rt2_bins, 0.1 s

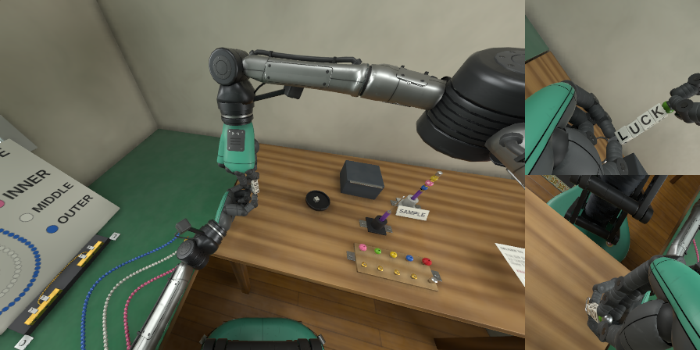R 450 23 977, 39 -13 -91, -90 14 -41, 4, tips 15 36 124, 24 53 125, 6 58 125, -10 41 57, -22 41 52. L 452 12 891, 25 -95 19, -97 -26 1, 0, tips 19 -36 106, 19 -55 108, 7 -45 63, -10 -43 56, -22 -42 51. Base. Head 0 38. Camera 147 0 1280, 69 0 -72, 0 -100 0

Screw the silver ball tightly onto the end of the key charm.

0 127 128 128 127 126 89 255 128 129 127 128 128 128 128 128 127 128 128 128 128 128 128 128 128 128 128 128 128 255 128 128 128 128 128 128 128 128 128 128 128 128 128 128 128 128 128 128 128 128
